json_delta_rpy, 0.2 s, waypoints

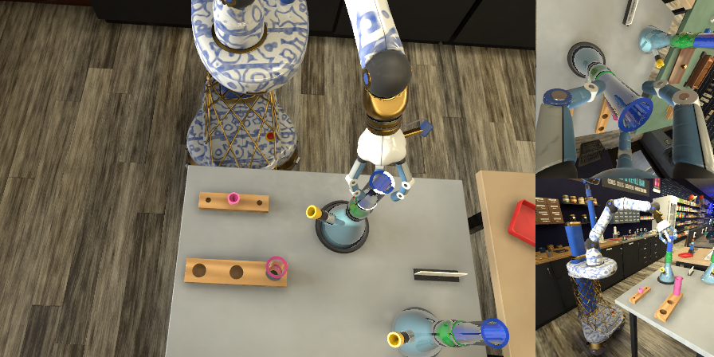R 622 250 323, 46 13 -88, 86 -31 41, 59, tips 0 -39 146, 31 19 146, -33 19 146. Camera 876 -32 1082, -35 7 -93, 9 100 5

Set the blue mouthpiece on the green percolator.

{"arm": {"position": {"x": -0.1, "y": 0.0, "z": 0.1}, "grip": 0.52, "thumb": {"thumb_x": 0.0, "thumb_y": -6.0, "thumb_z": 0.3}, "index": {"index_x": 7.2, "index_y": 3.5, "index_z": -0.1}, "middle": {"middle_x": -6.1, "middle_y": 3.5, "middle_z": -0.1}}}
